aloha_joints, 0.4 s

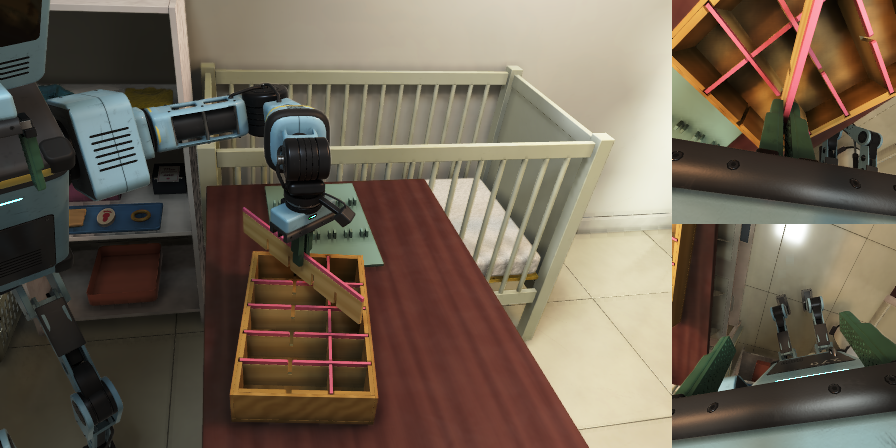R joints 152 4 -67 84 121 -116 93, 365 21 404, 0 0 -100, 0 -100 0, 110. L joints -43 101 84 108 -84 100 31, 438 455 147, -1 1 -100, 4 -100 -1, 4. Torso joints 353. Base. Camera 1026 -36 772, -58 57 -58, 66 75 7
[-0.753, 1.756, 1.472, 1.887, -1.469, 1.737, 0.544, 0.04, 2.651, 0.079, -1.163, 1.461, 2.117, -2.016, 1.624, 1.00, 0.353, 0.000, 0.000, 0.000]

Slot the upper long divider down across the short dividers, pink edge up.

[-0.769, 1.866, 1.466, 1.834, -1.454, 1.707, 0.297, 0.00, 2.649, 0.080, -1.164, 1.464, 2.116, -2.014, 1.625, 1.00, 0.354, 0.000, 0.000, 0.000]
